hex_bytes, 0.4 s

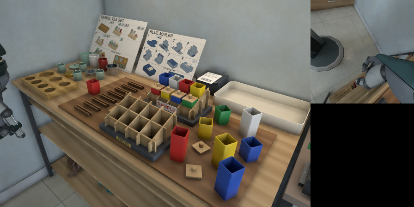R -305 307 382, 56 80 -22, -74 60 29, 13, tips 15 38 124, 23 65 100, 3 68 106. Base. Camera 498, 0 51 86, 100 0 0

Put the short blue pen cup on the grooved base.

8017F180980080C819DCE8008008008008008008008008009A87F06FA
